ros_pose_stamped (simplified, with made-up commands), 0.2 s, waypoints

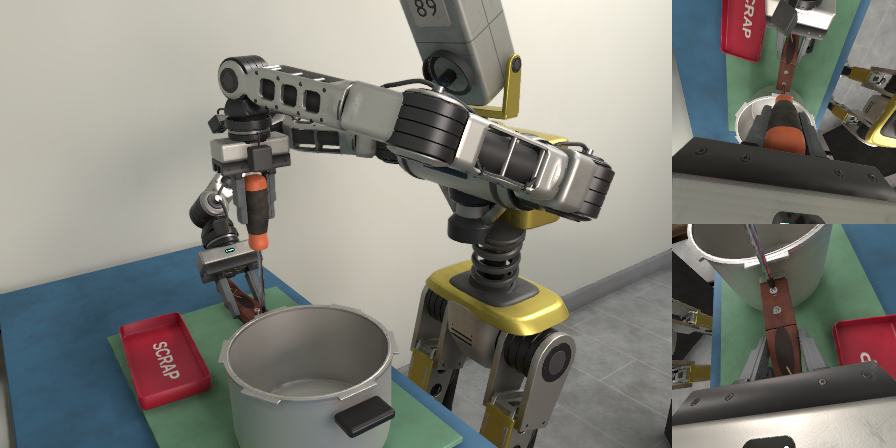R 458 -127 123, -2 71 -71, 100 3 -1, 40. L 455 -53 325, 1 0 -100, -100 1 -1, 35. Base. Camera 766 728 611, -47 -81 -35, -86 52 -3
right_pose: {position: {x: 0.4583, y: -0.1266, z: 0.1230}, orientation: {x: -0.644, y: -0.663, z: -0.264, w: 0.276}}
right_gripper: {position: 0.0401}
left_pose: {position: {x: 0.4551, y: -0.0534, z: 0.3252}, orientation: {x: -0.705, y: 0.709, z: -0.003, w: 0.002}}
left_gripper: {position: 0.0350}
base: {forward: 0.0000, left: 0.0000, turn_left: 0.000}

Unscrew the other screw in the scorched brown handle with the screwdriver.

right_pose: {position: {x: 0.4579, y: -0.1267, z: 0.1240}, orientation: {x: -0.644, y: -0.662, z: -0.265, w: 0.276}}
right_gripper: {position: 0.0302}
left_pose: {position: {x: 0.4544, y: -0.0526, z: 0.3252}, orientation: {x: -0.501, y: 0.865, z: -0.003, w: 0.001}}
left_gripper: {position: 0.0251}
